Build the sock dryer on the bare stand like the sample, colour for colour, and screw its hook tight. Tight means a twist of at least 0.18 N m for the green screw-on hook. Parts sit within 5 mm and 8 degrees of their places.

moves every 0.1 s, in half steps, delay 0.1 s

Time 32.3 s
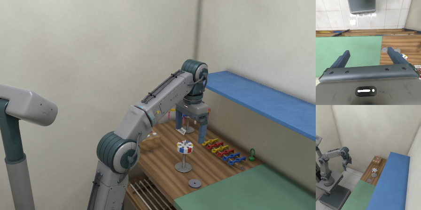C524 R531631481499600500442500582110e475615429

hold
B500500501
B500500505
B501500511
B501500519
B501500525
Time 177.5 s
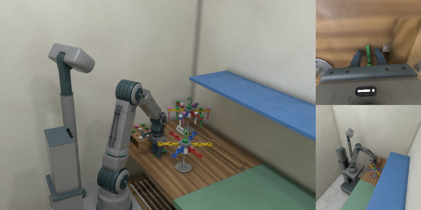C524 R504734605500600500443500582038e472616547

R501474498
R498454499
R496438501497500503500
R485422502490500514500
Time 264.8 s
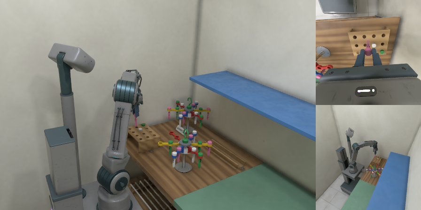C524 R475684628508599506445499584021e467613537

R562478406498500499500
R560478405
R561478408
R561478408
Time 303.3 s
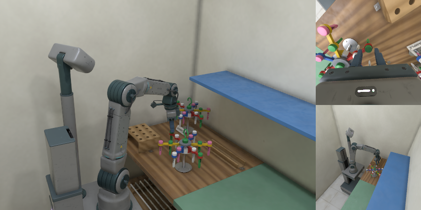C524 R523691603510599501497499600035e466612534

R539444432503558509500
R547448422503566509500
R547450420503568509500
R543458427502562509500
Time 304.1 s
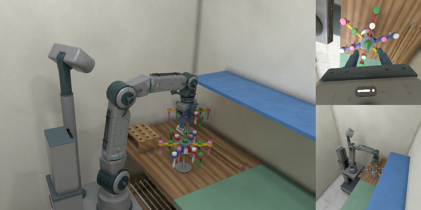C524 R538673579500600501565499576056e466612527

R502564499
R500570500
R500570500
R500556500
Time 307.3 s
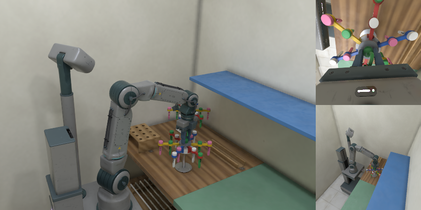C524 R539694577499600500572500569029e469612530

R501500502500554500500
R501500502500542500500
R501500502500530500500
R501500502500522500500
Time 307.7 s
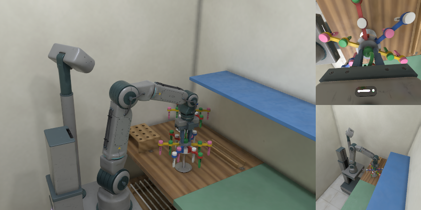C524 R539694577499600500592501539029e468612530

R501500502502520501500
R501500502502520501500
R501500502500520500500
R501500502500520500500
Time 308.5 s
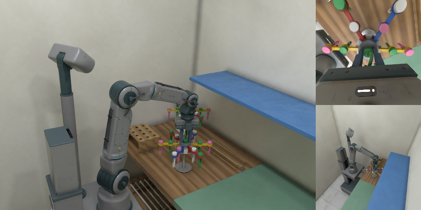C524 R538694577499600500599501513029e469612530

R502500501500522500500
R502500501500520500500
R502500501501520498500
R502500501501520498500
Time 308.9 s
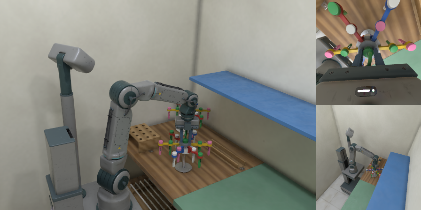C524 R538694577499600500600501500030e469612530

R502500501500520500500
R502500501500520500500
R502500501500522500500
R502500501500536500500
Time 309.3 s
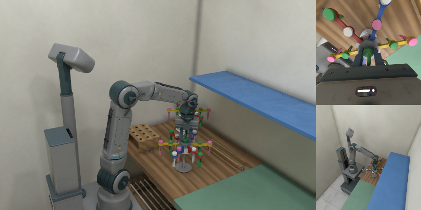C524 R538694577499600500599501486029e468612530

R502500501500548500500
R502500501500556500500
R502500499500556500500
R502500499500544500500
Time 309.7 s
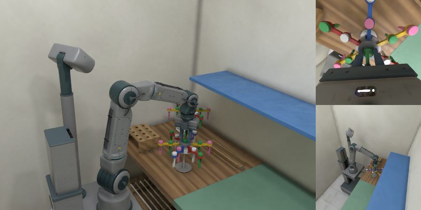C524 R538694577499600500591501459029e468612530

R502500499500532500500
R502500499500524500500
R502500499500520500500
R502500499500520500500
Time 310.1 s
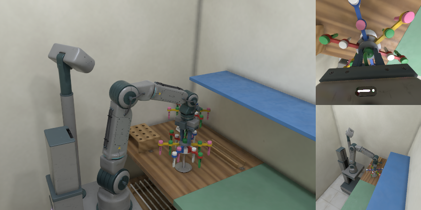C524 R539694578499600500578501438030e468612530

R502500499500520500500
hold
hold
hold
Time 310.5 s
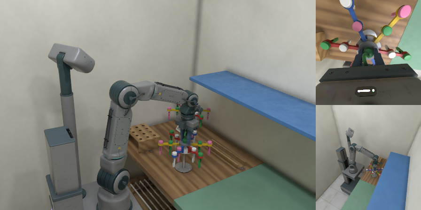C524 R539694578499600500571501429029e469612530

R501500498500502500527
hold
hold
hold
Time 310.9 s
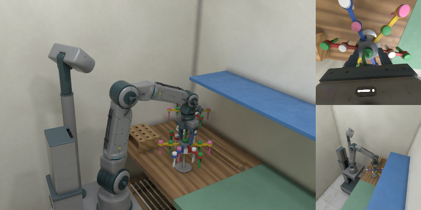C524 R539694577499600500570501428056e468612530

R500500500500478500500
R500500500500442500500
R500498500501412498500
R500498500501402498500
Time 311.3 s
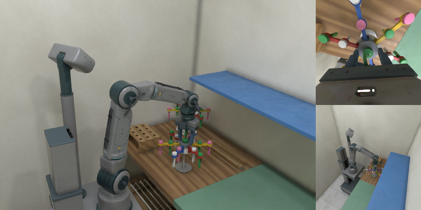C524 R539694577499600500586501448056e469612530

R500500500500400500500
R500500500500400500500
R500500500500400500500
R500500500501402498500
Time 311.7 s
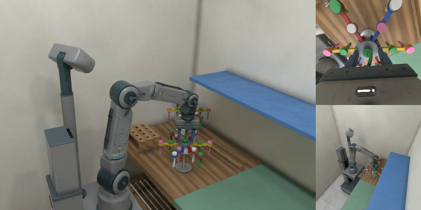C524 R539694577499600501599501516056e469612530

R500500500500402500500
R500500500500400500500
R500498500500400500500
R500500500501400498500
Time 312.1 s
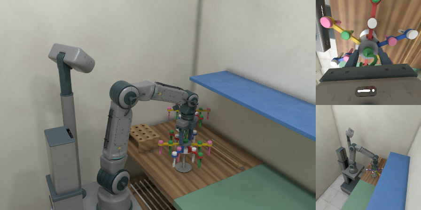C524 R539694577499600501565500576056e469612529

R500500500501422498500
R500500500500458500500
hold
hold
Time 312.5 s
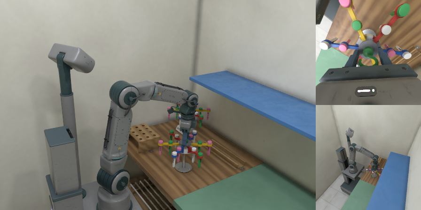C524 R539694577499600501526500596056e469612529

hold
R501500498500500500460
R501500498500500500460
R500500500500500500460
R500500500500500500490
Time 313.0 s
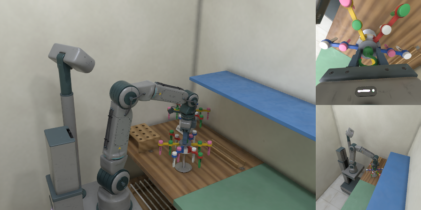C524 R539694577499600501526500597043e469612529

R500500500500512500490
R500500500500532500490
R500500500500550500500
R500500500500500500500
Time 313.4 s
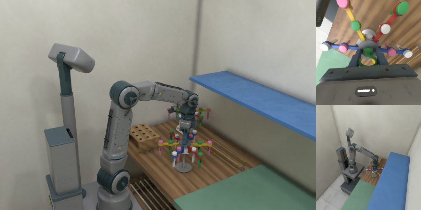C524 R539694577499600501534500594043e469612529

hold
hold
hold
hold
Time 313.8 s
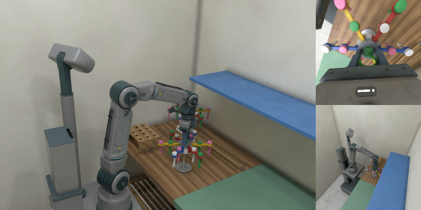C524 R539694577499600501535500594043e469612529

hold
R500500500500504500500
R500500500500510500500
R500500500500516500500
R500500500500518500500
hold
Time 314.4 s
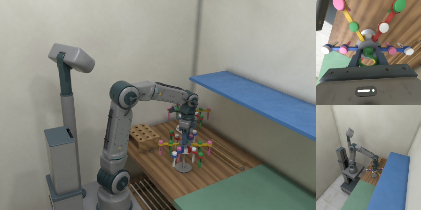C524 R539694577499600501539500592043e469612529

hold
hold
R500500500500504500525
hold
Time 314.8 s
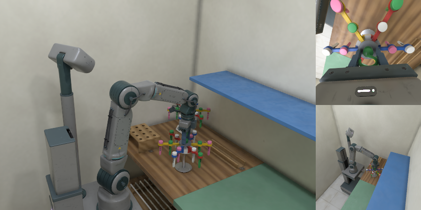C524 R539694577499600501543500591043e469612529

hold
hold
R500494500
R500482500
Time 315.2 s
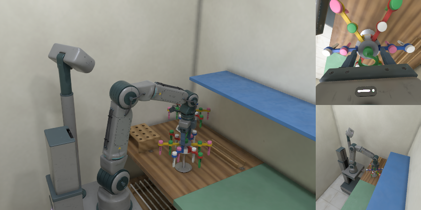C524 R539694577499600501544500590068e469612529

R500462500
R498440499
R501424498
R501414498
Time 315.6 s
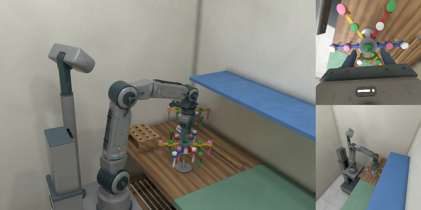C524 R539685578499600501544500590068e468612528

R495412494500500500512
R483412488
R471416479
R464424473
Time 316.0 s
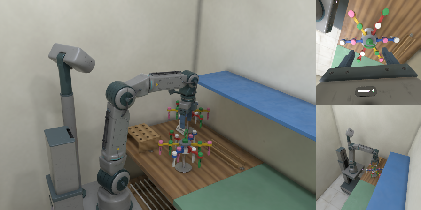C524 R537667576499600501544499590080e465611526

R466442475498500499500
R472466481
R483484488
R492496493
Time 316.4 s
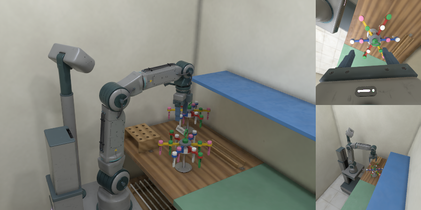C524 R530657572500600500544500590080e460611520

hold
hold
hold
hold
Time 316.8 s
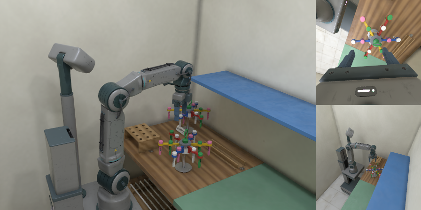C524 R530657571500600500544500590080e460611519

hold
hold
hold
hold
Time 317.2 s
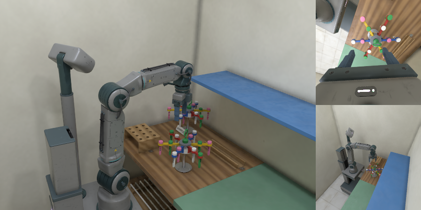C524 R530657571500600500544500590080e460611519

hold
hold
hold
hold
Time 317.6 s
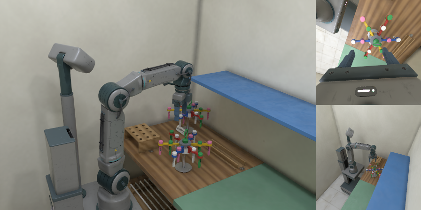C524 R530657571500600500544500590080e460611519

done
